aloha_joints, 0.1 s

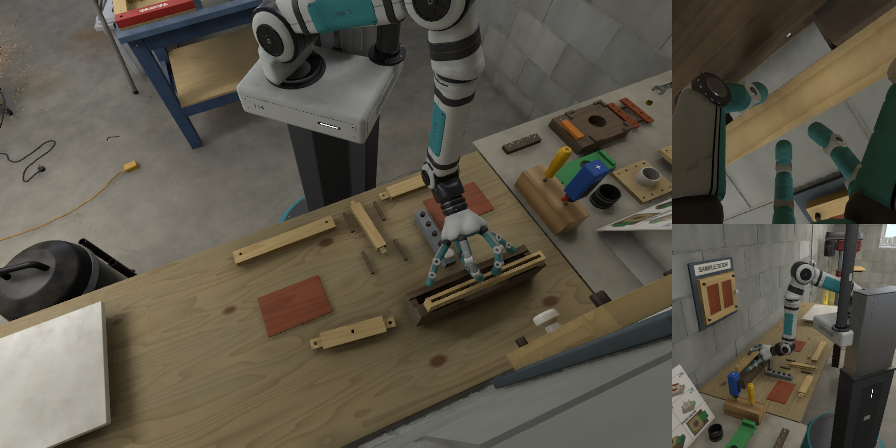R joints -82 59 116 38 -62 -2, 280 555 118, 65 64 -42, 31 28 91, 52, tips 0 -37 147, 111 -36 129, 19 26 146, -20 27 147, -111 -36 130. Torso joints 812. Base. Camera 683 422 906, -44 -26 -86, -40 91 -7
[-1.424, 1.037, 2.022, 0.671, -1.074, -0.039, 0.33, 0.000, -0.037, 0.147, 0.111, -0.036, 0.129, 0.019, 0.026, 0.146, -0.020, 0.027, 0.147, -0.111, -0.036, 0.130, 0.812, 0.000, 0.000, 0.000]

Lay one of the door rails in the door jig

[-1.427, 1.015, 2.039, 0.676, -1.071, -0.042, 0.33, 0.000, -0.037, 0.147, 0.112, -0.036, 0.129, 0.019, 0.026, 0.146, -0.020, 0.027, 0.147, -0.112, -0.037, 0.129, 0.812, 0.000, 0.000, 0.000]
